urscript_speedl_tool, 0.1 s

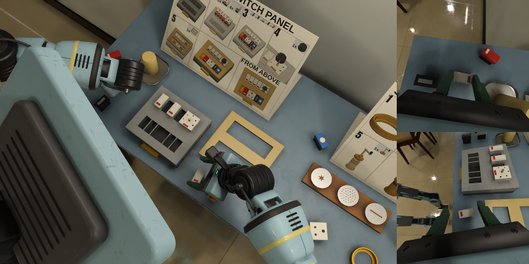R -6 988 242, -58 76 30, 46 0 89, 65. L -264 1041 542, -40 84 37, 68 0 74, 44. Base. Camera 1082, -1 94 34, 100 1 0

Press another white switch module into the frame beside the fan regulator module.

speedl(in_tool([0.000, 0.000, 0.000, 0.00, 0.00, 0.00]), a=5) # right
rq_move(105) # right
speedl(in_tool([0.045, -0.001, -0.071, 0.00, 0.00, 0.00]), a=5) # left
rq_move(176) # left
set_base([0.000, 0.000, 0.00])
